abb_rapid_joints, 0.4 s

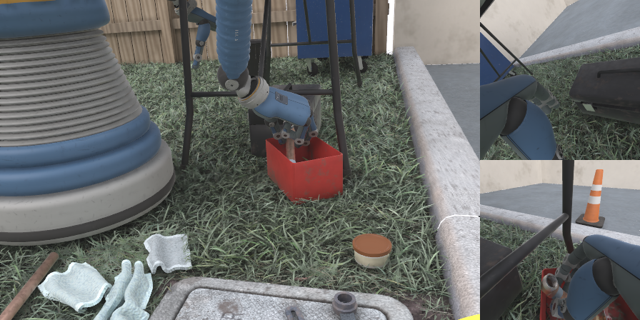R joints 50 31 55 70 -19 44 -1, 610 -268 131, 27 41 -87, 82 -57 -2, 21, tips 26 52 197, 41 100 199, 11 99 200, -18 68 90. L joints 95 4 0 94 -3 37 -1, 654 289 312, 0 0 -100, -100 0 0, 154, tips 26 17 196, 37 -167 198, 7 -168 200, -22 -169 194. Torso joints 10. Camera -120 -1336 561, 43 83 -35, 87 -48 -8
T_ROB_R: MoveAbsJ [49.8,30.9,54.5,70.3,-19.4,44.4,-0.5], vmax, fine, tool0;
T_ROB_R: g_MoveTo 21.4;
T_ROB_R: Set_thumb [26.2,52.0,197.1];
T_ROB_R: Set_index [41.5,100.1,198.9];
T_ROB_R: Set_middle [10.6,98.5,200.0];
T_ROB_R: Set_ring [-18.4,68.3,90.4];
T_ROB_L: MoveAbsJ [94.8,3.8,0.5,94.1,-2.7,36.7,-1.2], vmax, fine, tool0;
T_ROB_L: g_MoveTo 153.6;
T_ROB_L: Set_thumb [26.4,17.3,196.4];
T_ROB_L: Set_index [37.1,-167.1,198.5];
T_ROB_L: Set_middle [7.1,-167.7,199.6];
T_ROB_L: Set_ring [-22.1,-168.5,193.7];
Set_torso [9.9];

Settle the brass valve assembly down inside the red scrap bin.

T_ROB_R: MoveAbsJ [50.3,31.3,54.3,71.4,-18.7,44.8,-1.3], vmax, fine, tool0;
T_ROB_R: g_MoveTo 6.7;
T_ROB_R: Set_thumb [30.5,83.6,185.5];
T_ROB_R: Set_index [39.8,86.5,195.0];
T_ROB_R: Set_middle [10.3,80.6,192.2];
T_ROB_R: Set_ring [-18.3,68.3,90.3];
